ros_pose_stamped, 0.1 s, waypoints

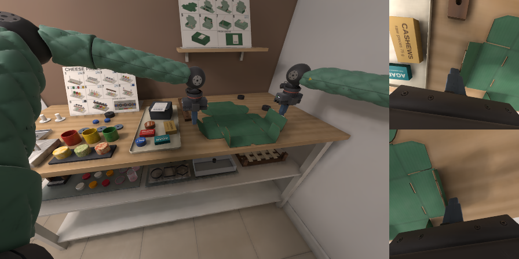R 852 -315 904, 1 -1 -100, 34 -94 1, 0. L 693 132 903, -1 1 -100, 34 -94 -1, 0. Base. Camera 145 18 1238, 81 17 -57, 20 -98 0
right_pose: {position: {x: 0.8520, y: -0.3146, z: 0.9042}, orientation: {x: 0.985, y: 0.171, z: 0.004, w: 0.004}}
right_gripper: {position: 0.0000}
left_pose: {position: {x: 0.6925, y: 0.1319, z: 0.9027}, orientation: {x: -0.985, y: -0.172, z: 0.002, w: 0.006}}
left_gripper: {position: 0.0000}
base: {forward: 0.0000, left: 0.0000, turn_left: 0.000}

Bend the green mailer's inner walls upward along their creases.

right_pose: {position: {x: 0.8418, y: -0.2800, z: 0.9033}, orientation: {x: 0.984, y: 0.180, z: 0.002, w: -0.001}}
left_pose: {position: {x: 0.7082, y: 0.0943, z: 0.9044}, orientation: {x: -0.985, y: -0.171, z: 0.002, w: 0.004}}
